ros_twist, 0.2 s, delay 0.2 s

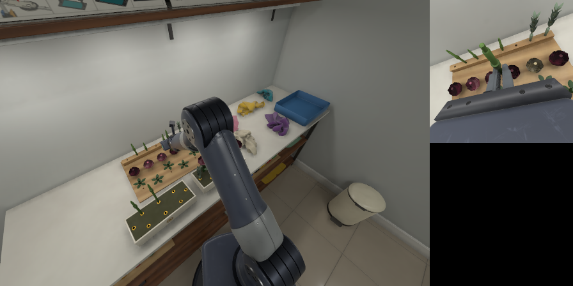R 643 325 158, 67 38 -64, 49 -87 0, 8. Base. Camera 21 145 774, 69 -8 -72, -11 -99 0

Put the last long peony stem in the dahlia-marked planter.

twist: {linear: {x: -0.228, y: -0.018, z: 0.001}, angular: {x: 0.01, y: -0.01, z: 0.19}}
gripper: {position: 0.000}
cmd_vel: {linear: {x: 0.000, y: 0.000}, angular: {z: 0.00}}
